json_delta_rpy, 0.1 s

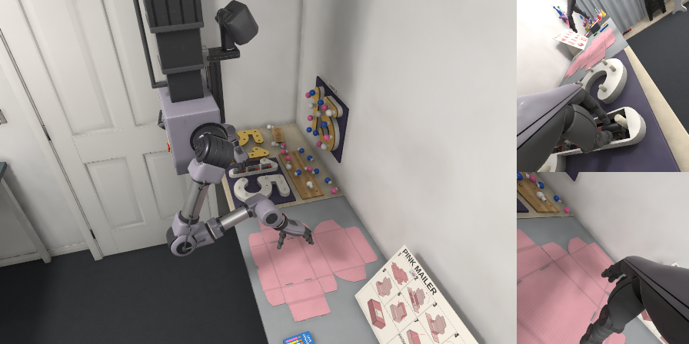R 295 -303 964, 1 -11 -99, 100 8 0, 96, tips 15 -12 123, 26 105 124, 5 106 125, -16 106 122, -40 102 103. L 264 351 835, 10 -1 -100, -26 96 -4, 2, tips 14 -33 124, 21 -56 126, 5 -45 65, -12 -42 58, -28 -40 52. Base. Camera -111 -1155 2082, 23 74 -63, 95 -31 -2

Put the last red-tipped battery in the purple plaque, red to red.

{"left": {"grip": 0.04, "thumb": {"thumb_x": -0.5, "thumb_y": 1.5, "thumb_z": 0.5}, "index": {"index_x": 0.0, "index_y": -1.5, "index_z": 0.5}}}
